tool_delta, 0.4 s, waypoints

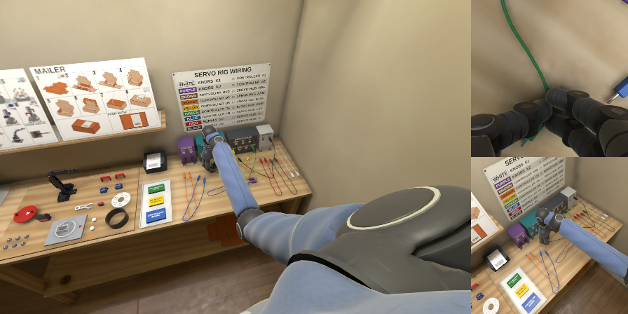R -134 920 822, -1 100 0, -73 0 -69, 0, tips 0 -9 176, 15 5 177, -15 5 178. Base. Head -34 45. Camera 944, 0 71 70, 100 0 0

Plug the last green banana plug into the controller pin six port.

R500500500500500500518t500488501i500514500m500515501 E501500
